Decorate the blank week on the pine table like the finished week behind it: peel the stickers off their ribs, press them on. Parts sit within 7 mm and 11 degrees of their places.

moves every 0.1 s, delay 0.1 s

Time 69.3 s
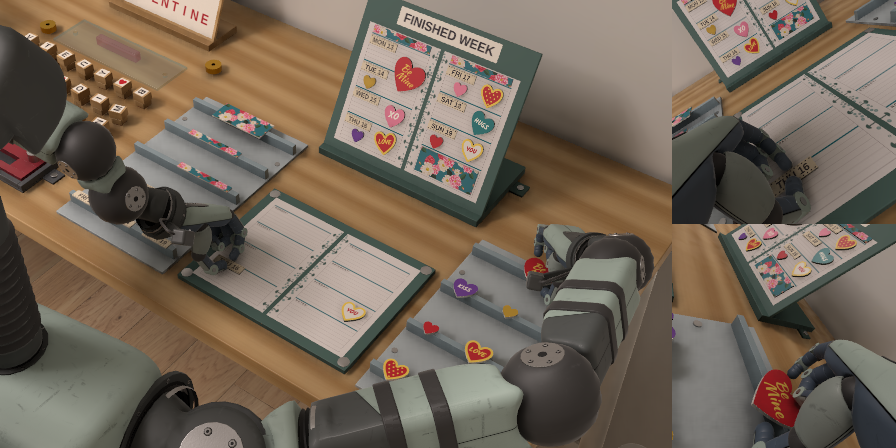C545 R569753482478597515495484599033t513508592i513570593m505537563r492534556e550692390 L467753487531593478443500418003t515474591i516453592m505464558r492465551e382673495

R499497500 Lt500502500i500498500
R499496499 L498498499t500503500i499494500m500500502r500500502
R499494500 L499497500500500499500t500501500i499495500m500500503r500501503
R498494500 L504496504504498496500t500499500m500500504r500501503
R498494500 L508497507508496494500
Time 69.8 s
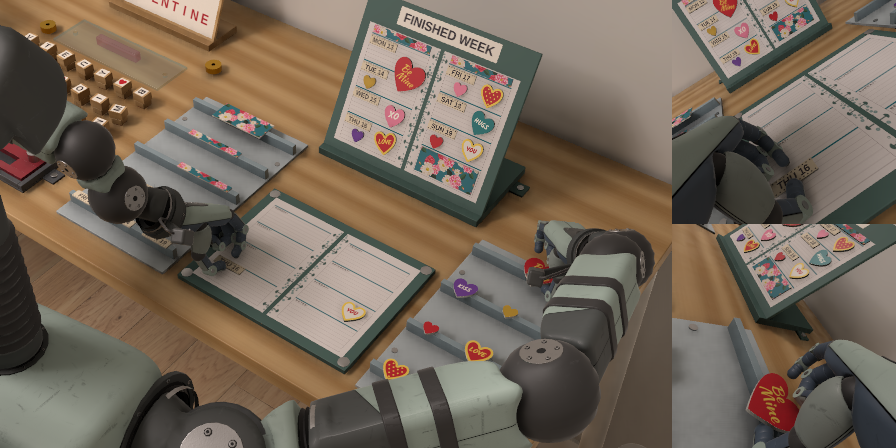C545 R569752482478596515496484599033t513508592i513570593m505537563r492534556e550691390 L468752487532592479443501418008t515476591i515447592m505464560r492466554e382673495

R499494500 L506500504507496495500r500500501
R499494501 L501502501r500500501
hold
Rt500501499 L498501500
L498501499
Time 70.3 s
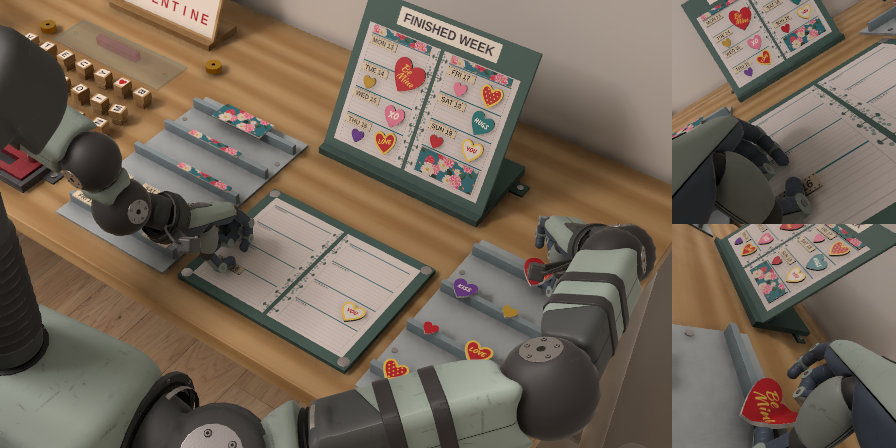C545 R569750482478596515496483599034t512507592i513570593m505537563r492534556e549690391 L470752489538592488447510416007t515475591i515447592m505464562r492466555e385673495

hold
R500500499500501500500t500501500 L499501499
L499501499
hold
hold
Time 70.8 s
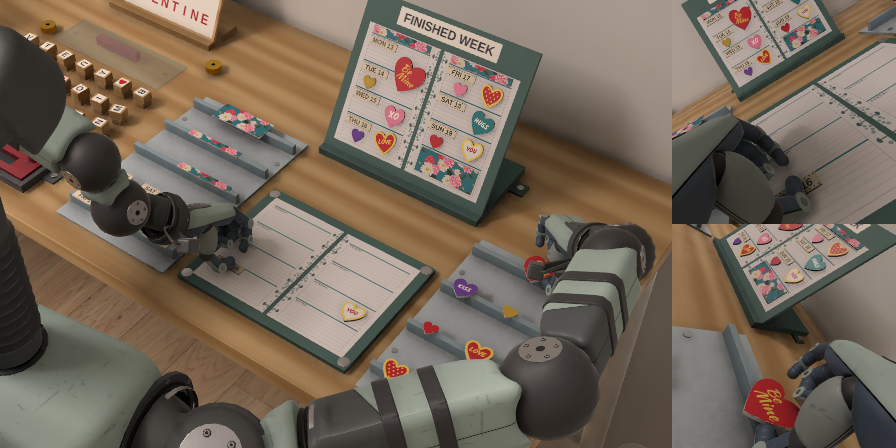C545 R569750483478596515496483599032t513509592i513570593m505537563r492534556e549690390 L470753489538592488447510416006t515474590i515447592m505464562r492466555e385674495

hold
R498500499t500499500 L499498500t499501501
R498501499 L498493500t499502501i500499500
R499503498e501506501 L495488501
R498504498 L490485503
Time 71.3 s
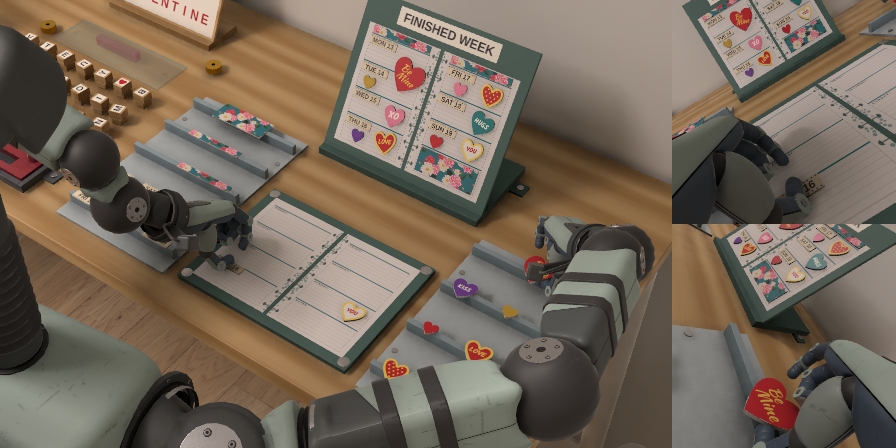C545 R569750483478596515496483599033t513508592i513570593m505537563r492534556e550690390 L470751489538592487447510416007t514475591i515446592m505464562r492466555e385673495

R499504498 L483485507499501501500
R499504499 L477488511
R499503499 L472492513499501501500
R498502499 L470496514499501501500
R499501498 L469499514498501501500
